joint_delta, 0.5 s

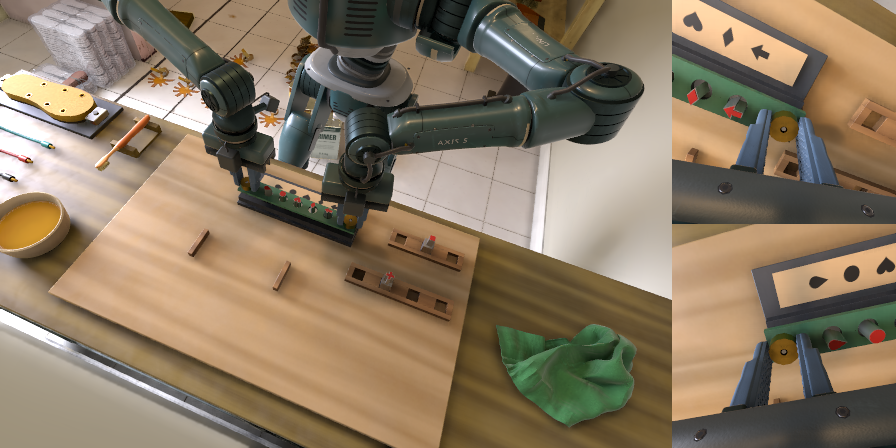R joints 98 14 -103 93 -83 79 71, 438 -2 921, 0 1 -100, -11 99 1, 24. L joints 103 51 -109 114 94 -79 -100, 414 210 920, 0 0 -100, -31 95 0, 24. Torso joints 373. Base. Camera 774 316 1486, -50 -19 -84, -46 88 8

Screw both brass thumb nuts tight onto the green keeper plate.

R500500501500500500490513 L500500500500500500515513 B500500500
